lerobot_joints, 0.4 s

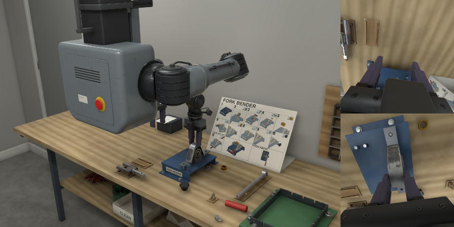R joints 91 4 -115 84 -66 4 -10, 462 2 142, -1 0 -100, 0 -100 0, 30. L joints 95 44 -112 105 -71 -1 -120, 462 242 187, 0 0 -100, 100 0 0, 63. Torso joints 564. Base. Camera -702 -908 818, 70 63 -34, 67 -75 -3
{"right_j1.pos": 91.0, "right_j2.pos": 4.4, "right_j3.pos": -114.9, "right_j4.pos": 84.4, "right_j5.pos": -65.6, "right_j6.pos": 3.9, "right_j7.pos": -9.6, "right_grip.pos": 32, "left_j1.pos": 95.1, "left_j2.pos": 44.1, "left_j3.pos": -111.7, "left_j4.pos": 105.0, "left_j5.pos": -71.5, "left_j6.pos": -1.0, "left_j7.pos": -119.7, "left_grip.pos": 67, "t1.pos": 564.3, "forward.pos": 0.0, "left.pos": 0.0, "turn_left.pos": 0.0}

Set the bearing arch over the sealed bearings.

{"right_j1.pos": 90.3, "right_j2.pos": 4.2, "right_j3.pos": -115.3, "right_j4.pos": 83.9, "right_j5.pos": -65.1, "right_j6.pos": 3.4, "right_j7.pos": -9.8, "right_grip.pos": 19, "left_j1.pos": 95.1, "left_j2.pos": 44.1, "left_j3.pos": -111.7, "left_j4.pos": 104.9, "left_j5.pos": -71.5, "left_j6.pos": -1.0, "left_j7.pos": -119.7, "left_grip.pos": 67, "t1.pos": 564.5, "forward.pos": -0.1, "left.pos": 0.0, "turn_left.pos": 0.0}
